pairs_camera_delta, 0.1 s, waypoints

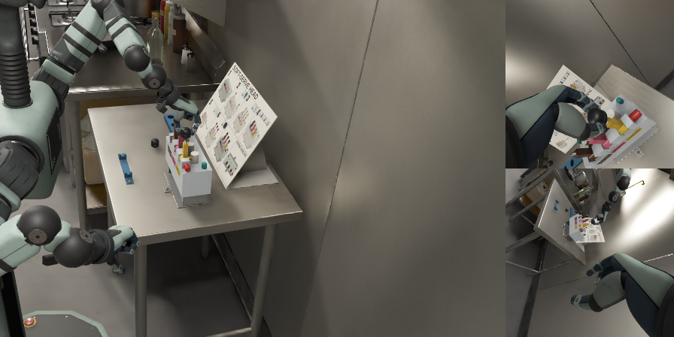R -265 188 1175, 23 68 70, 24 -73 64, 28, tips 13 11 104, 13 67 106, 5 37 62, -8 34 55. L -194 -111 1649, -10 82 56, -93 12 -35, 22, tips 13 -18 105, 20 -53 106, 6 -52 105, -9 -36 47. Base. Camera 1954, 10 -82 -56

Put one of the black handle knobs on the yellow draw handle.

R: position x=+0 y=+1 z=-1 rotation rx=-0.1 ry=+0.1 rz=+0.1 grip=+1 thumb thumb_x=+0 thumb_y=+0 thumb_z=+0 index index_x=+0 index_y=-1 index_z=+0 middle middle_x=+0 middle_y=+0 middle_z=-1 ring ring_x=+0 ring_y=+0 ring_z=+0 | L: position x=-1 y=+5 z=+11 rotation rx=+0.3 ry=-0.3 rz=-0.5 grip=-14 thumb thumb_x=+2 thumb_y=-18 thumb_z=-4 index index_x=-1 index_y=+10 index_z=-3 middle middle_x=-1 middle_y=+8 middle_z=-3 ring ring_x=+0 ring_y=+0 ring_z=+0 | base forward=+0 left=+0 turn_left=+0.0
